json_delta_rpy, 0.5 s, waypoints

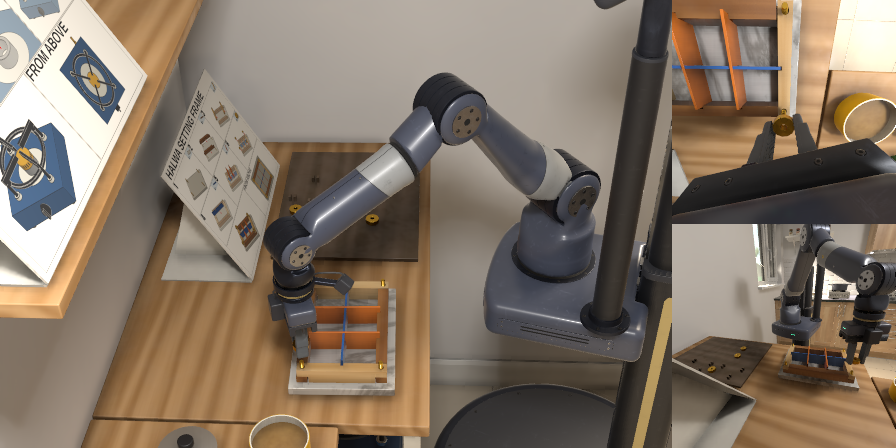R 431 428 958, 0 0 -100, -56 83 0, 28. Base. Camera -83 1519 2138, 29 -74 -61, -94 -34 -4

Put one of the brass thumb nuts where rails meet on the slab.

{"arm": {"position": {"x": 1.6, "y": 0.5, "z": -24.4}, "grip": 0.01}, "base": {"forward": 0.1, "left": -0.1, "turn_left": 0.0}}
